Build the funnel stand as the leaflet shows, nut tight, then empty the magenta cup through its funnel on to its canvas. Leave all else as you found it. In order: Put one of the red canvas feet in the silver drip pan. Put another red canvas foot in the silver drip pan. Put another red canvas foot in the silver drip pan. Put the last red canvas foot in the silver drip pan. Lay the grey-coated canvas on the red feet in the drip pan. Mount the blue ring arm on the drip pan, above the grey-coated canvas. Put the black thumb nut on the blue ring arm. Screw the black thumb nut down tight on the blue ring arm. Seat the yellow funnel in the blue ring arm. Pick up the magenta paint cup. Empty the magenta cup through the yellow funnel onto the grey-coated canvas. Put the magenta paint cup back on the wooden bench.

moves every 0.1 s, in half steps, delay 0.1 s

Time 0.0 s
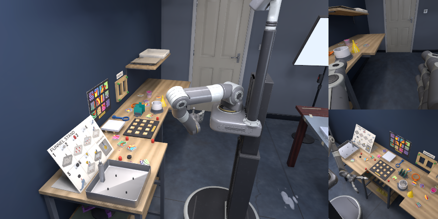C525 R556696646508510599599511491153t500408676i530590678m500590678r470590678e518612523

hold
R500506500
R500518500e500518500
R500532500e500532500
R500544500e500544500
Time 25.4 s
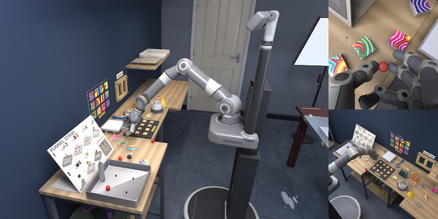C525 R431720614456588484465500594018t500479675i530529678m500520677r470475619e537596621

R500488500e506496505
hold
hold
R500500498500498500500
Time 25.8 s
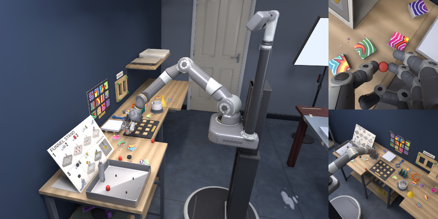C525 R431718614456588484465500594018t500479675i530529678m500520677r470475619e538594621

hold
hold
R501494488500502498500
R501488470502506496500
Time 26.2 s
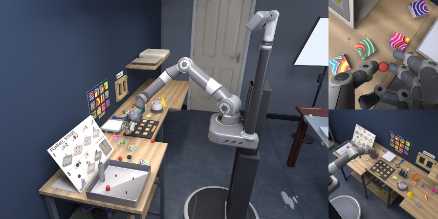C525 R431718614456588483465500594018t500479675i530529678m500520677r470475619e538594621

R501482444503510492500
R503478422503514490500
R505480402503516490500
R504482388505518490500e476464385
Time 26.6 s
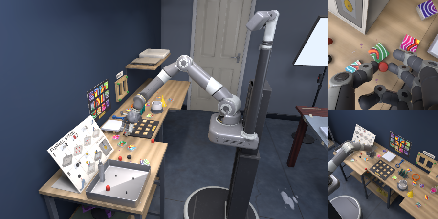C525 R432714600460591488473501596018t500479675i530529678m500520677r470475619e535587609

R504488382505520490500e480472380
R504492382503522492500e485478378
R504494384503522494500e490484381
R506494386502522496500
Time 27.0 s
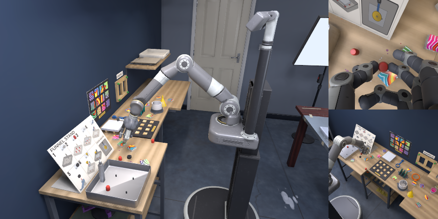C525 R433712574464593496488500599018t500479675i530529678m500520677r470475619e531580583

R506496388502522498500
R506496388502520502500
R506498386500520504500
R506500384499522506500
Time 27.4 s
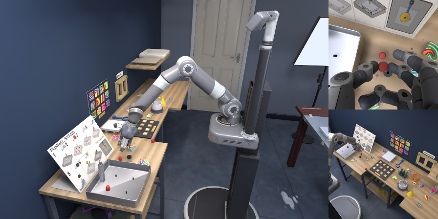C525 R435711549464593502505499600018t500479675i530529678m500520677r470475619e531579558

R506506384501522508500
R506514384501522510500
R508522390501522510500
R506530408503518510500
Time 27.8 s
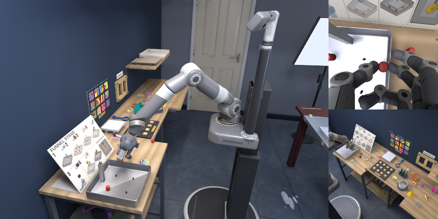C525 R436713524460591509522500598018t500479675i530529678m500520677r470475619e536583533

R504534428503516508500
R502532454501512506500
R502522476502506504500
R501510492
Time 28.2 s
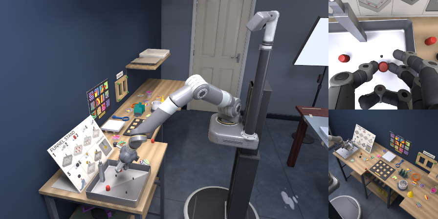C525 R437720510456589515533500595018t500479675i530529678m500520677r470475619e541593513

hold
hold
R496504504
R490508505
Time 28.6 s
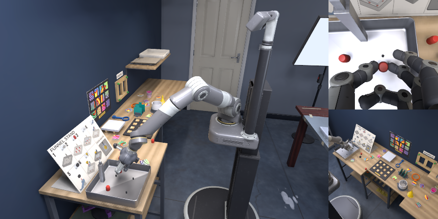C525 R437720509456588515533500594018t500479675i530529678m500520677r470475619e542595511

R481512506
R475514508e477516512
R477520508e477520512
R479522508e479524506
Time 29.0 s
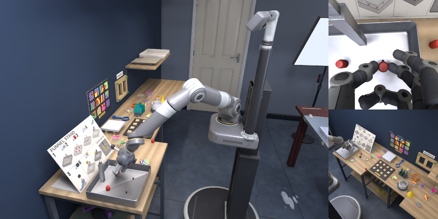C525 R432723511456588516533500594018t500479675i530529678m500520677r470475619e538598513

R488522503e486520501
R496522502e490516499
R498520500
R500516500
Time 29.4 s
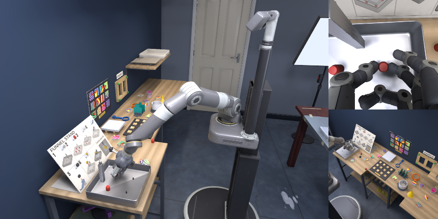C525 R430729511456588515533500594018t500479675i530529678m500520677r470475619e534603514

R500510500
R500506502
hold
hold
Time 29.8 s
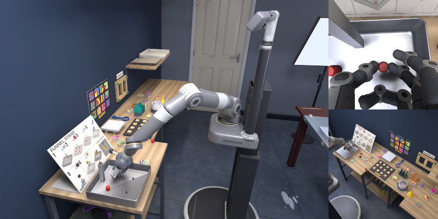C525 R430731511456588515533500595018t500479675i530529678m500520677r470475619e534605513

Rt500489500m500508500
Rt500486499m500506498
Rm500506498
Rt500490500m500510500
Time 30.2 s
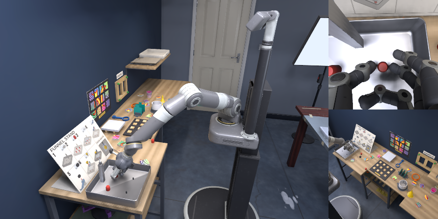C525 R430731511456588515533500594031t500470675i530529678m500524675r470475619e534605513

Rt500498501m500507502
Rt500501501m500504503
hold
Rt500502500m500499501
hold
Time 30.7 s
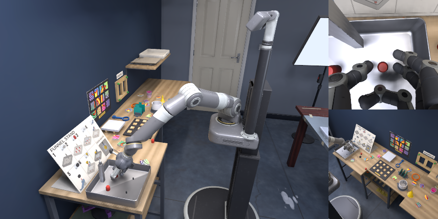C525 R430731511456588515533500595042t500466676i530529678m500531678r470475619e534605513

Rt500501500
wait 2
R502492500
R502480500
R504462504
R507446513
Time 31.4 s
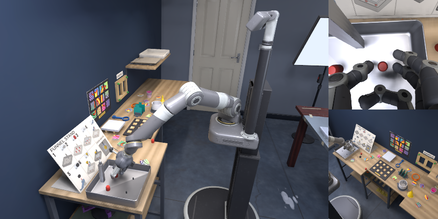C525 R430728511456588515533500595041t500467676i530529678m500531678r470475619e534603513

R515434529500498500500
R526432546500496500500
R536442567500496500500
R545456584500496500500
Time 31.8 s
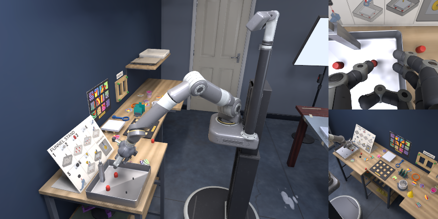C525 R434714519455588514531500595041t500467676i530529678m500531678r470475619e539590518

R552474595500496498500
R554490599500496498500
R555500603500496500500
R555506603500496500500
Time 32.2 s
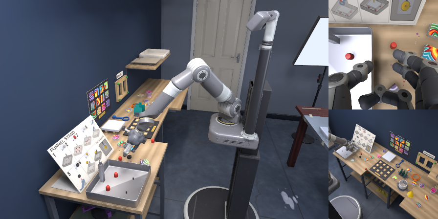C525 R446709541454588513527500596041t500467676i530529678m500531678r470475619e544577530

R555508601500496498500
R556510599500496498500
R555510601500494498500
R555512601
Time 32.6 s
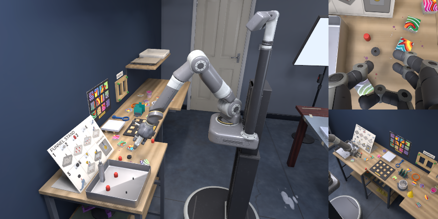C525 R458711563454588511524500597041t500467676i530529678m500531678r470475619e545569545

R553512601500496500500
R555514601500494500500e503488583
R555516601e503494583
R554520597500496500500e503500585
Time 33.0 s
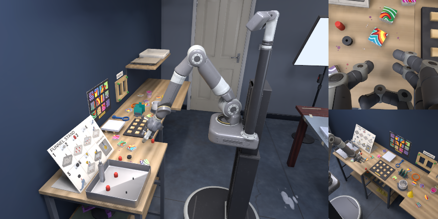C525 R470714586454588509520500598041t500467676i530529678m500531678r470475619e546565564

R547524584500496500500e499506576
R538524570500496498500e497510562
R526520548e494510544
R517516530500498500500e494510526
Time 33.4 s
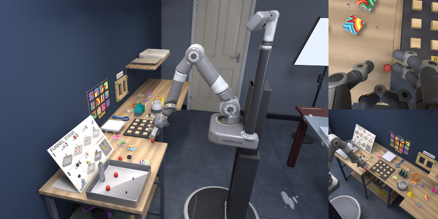C525 R480719604454588508517500599041t500467676i530529678m500531678r470475619e545566580

R509508513e495506510
R502502504e498502502
hold
hold
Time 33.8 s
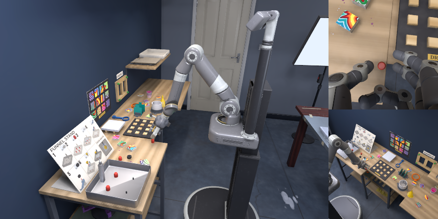C525 R481720606454588508516500599041t500467676i530529678m500531678r470475619e545567584

R500508500
R500518498
R500528498
R500534498
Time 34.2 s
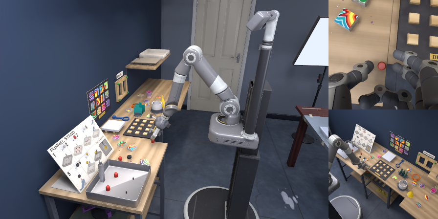C525 R481723606454588508516500599041t500467676i530529678m500531678r470475619e543569584

R500536500
R500532500
R500522500
R500512500
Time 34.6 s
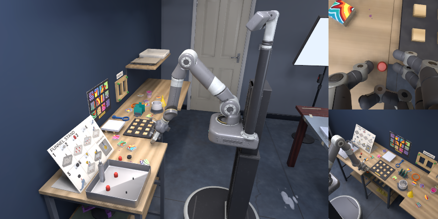C525 R481731606454588507516500599041t500467676i530529678m500531678r470475619e536574583

hold
R502502500
hold
hold
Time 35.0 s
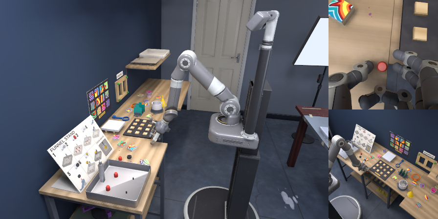C525 R482732606454588508516500599041t500467676i530529678m500531678r470475619e535576583

Rt500510500m500492500
Rm500487497
Rm500487497
Rm500488496
Rt500503500m500489497
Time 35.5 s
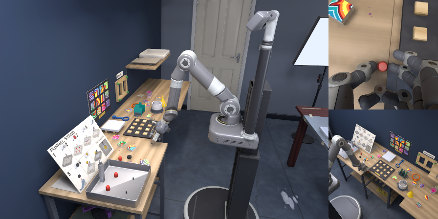C525 R482732606454588508516500599022t500475676i530529678m500520676r470475619e535576583

Rt500504500m500489497
Rt500507500m500488497
Rt500510498m500489496
Rt500512497
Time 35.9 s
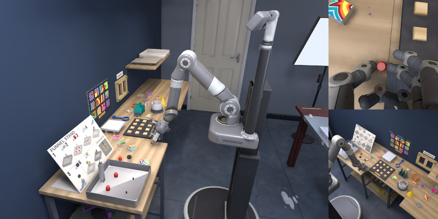C525 R482732606454588508516500599019t500474677i530529678m500516676r470475619e535576583

Rt500514496
Rt500515494
hold
R500500500
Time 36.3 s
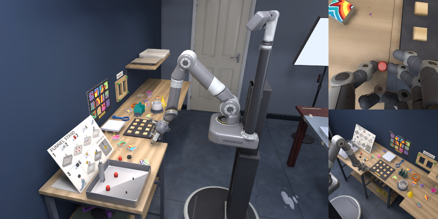C525 R482732606454588508516500599018t500477677i530529678m500518676r470475619e535576583

R500494500
R500486500
R500474500
R500462500
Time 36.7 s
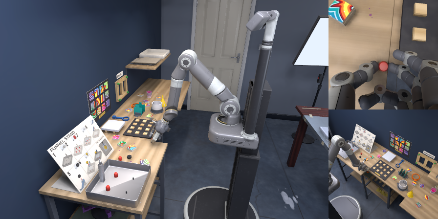C525 R482730606454588508516500599018t500479676i530529678m500520677r470475619e536575583

R500456500e536468497
R500456500
R500466500
R500476500
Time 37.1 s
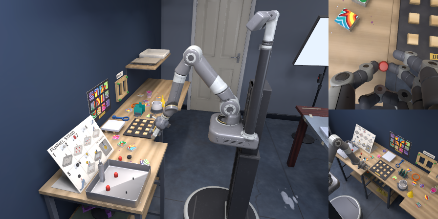C525 R482721606454588508516500599018t500479676i530529678m500520677r470475619e544568583

R498488500
hold
hold
hold
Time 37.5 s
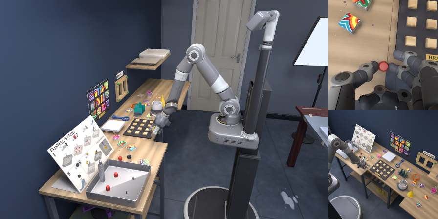C525 R481718606454588508516500599018t500479676i530529678m500520677r470475619e547565584

R499494488500498500500
R494488473500496500500
R490482449500494500500
R486480427500490500500
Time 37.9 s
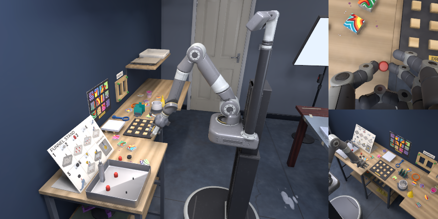C525 R481716602453588507514500599018t500479676i530529678m500520677r470475619e548565582

R482482408500486500500
R477486394500484500500
R478490388500484500500
R478492386500484500500
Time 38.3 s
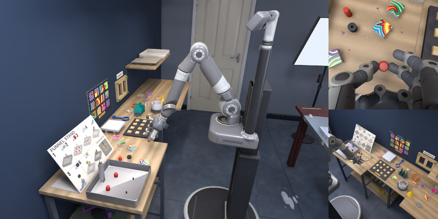C525 R476713580453588502503500600018t500479676i530529678m500520677r470475619e550562572

R478494388498484500500e499504438
R476496387498484500500e499506442
R476498387500484500500e499508448
R476496385500484500500e498510450
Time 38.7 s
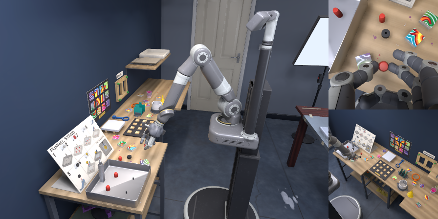C525 R471711555453588496491500600018t500479676i530529678m500520677r470475619e550563558

R478496386500484500500e498510452
R478496388500484500500
R478498388498484500500
R478498388498484502500
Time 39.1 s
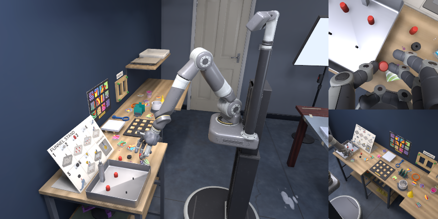C525 R466711529454589490479500598018t500479676i530529678m500520677r470475619e549565547

R478500388500484502500
R476504387500484500500
R476512389500484500500
R479522396498486500500
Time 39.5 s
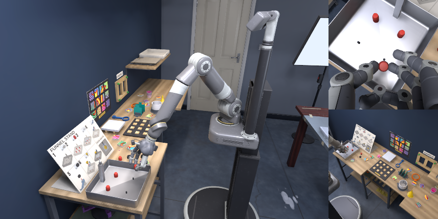C525 R461712503456589485467500594018t500479676i530529678m500520677r470475619e547570538

R484530410498486502500
R486532431500488502500
R490530455500492500500
R494522475498494500500
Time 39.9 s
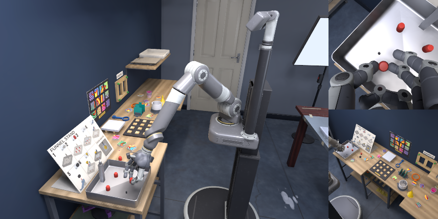C525 R458718485458589481458500591018t500479676i530529678m500520677r470475619e542579529

R499512492
hold
hold
hold
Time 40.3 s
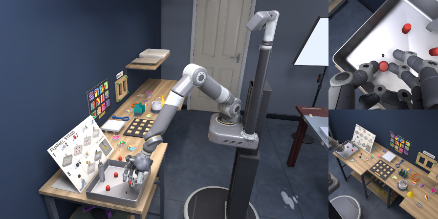C525 R457721483458588479457500590018t500479676i530529678m500520677r470475619e540582528

R494502497
R488506495
R483512490
R479516488
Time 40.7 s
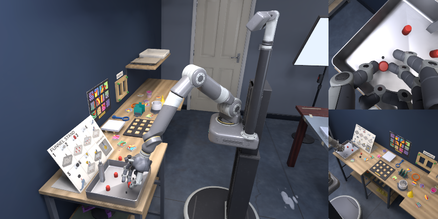C525 R456722482458588479457500590018t500479676i530529678m500520677r470475619e539583528

R479520488
R483522490
R488522495
R494522497
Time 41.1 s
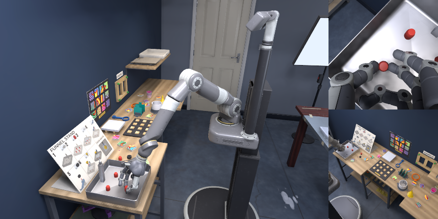C525 R451726479458588479457501590018t500479676i530529678m500520677r470475619e535589526

R498518500
R502516500
R502510500
R500506500
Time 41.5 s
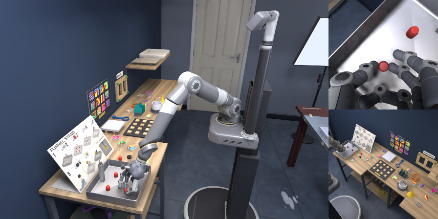C525 R451730479458588479457500590018t500479676i530529678m500520677r470475619e534592525

hold
hold
Rt500489500m500509500
Rt500486500m500507499
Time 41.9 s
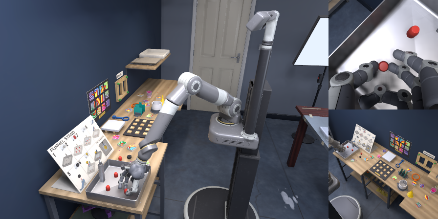C525 R451731479458588479457501590018t500479676i530529678m500520677r470475619e533592525

Rt500487499m500506498
Rt500490500m500508500
Rt500498500m500505502
Rt500501501
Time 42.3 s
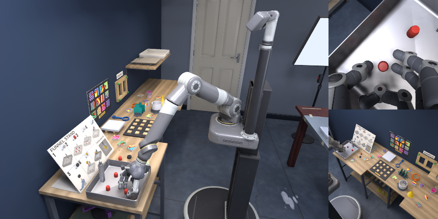C525 R451731479458588479457501590041t500465675i530529678m500529676r470475619e533592525

hold
hold
Rt500501500m500499501
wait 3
R500492500
R500482502
